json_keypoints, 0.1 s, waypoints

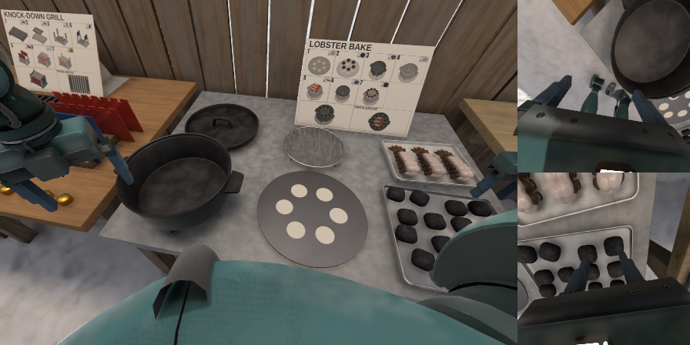R 269 -660 85, 0 1 -100, -34 -94 -1, 53. L 395 209 225, 0 -1 -100, 24 -97 1, 110. Base. Camera 105 -19 526, 64 -16 -75, -25 -97 0
{"right": {"points": [269.4, -661.4, 204.8, 281.4, -625.9, 85.0, 256.4, -694.7, 84.5]}, "left": {"points": [394.5, 209.9, 345.3, 410.4, 145.6, 225.9, 379.3, 271.8, 224.6]}, "base": [0.0, 0.0, 0.000]}

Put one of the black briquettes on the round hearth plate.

{"right": {"points": [264.2, -677.5, 187.8, 277.2, -643.5, 67.7, 249.8, -711.4, 67.8]}, "left": {"points": [391.6, 252.9, 339.3, 406.4, 189.1, 219.6, 378.8, 316.1, 219.0]}, "base": [-0.3, -0.2, 0.000]}
